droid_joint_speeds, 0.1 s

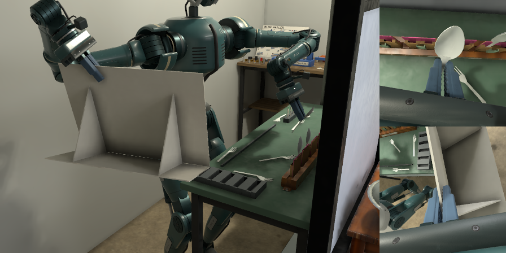R joints 118 107 -76 87 -64 115 -30, 259 -557 392, 37 46 -81, 48 -84 -26, 3. L joints 89 42 -103 125 49 -84 93, 452 159 154, 51 12 -85, 10 -99 -8, 6. Torso joints 408. Base. Camera 1196 -1065 623, -70 62 -34, 67 74 -1

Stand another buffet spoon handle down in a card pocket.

[0.00, 0.01, -0.01, 0.00, 0.00, 0.00, -0.01, 1.00, -0.10, -0.22, 0.08, -0.14, -0.22, -0.18, 0.52, 1.00, 0.002, 0.000, 0.000, 0.00]
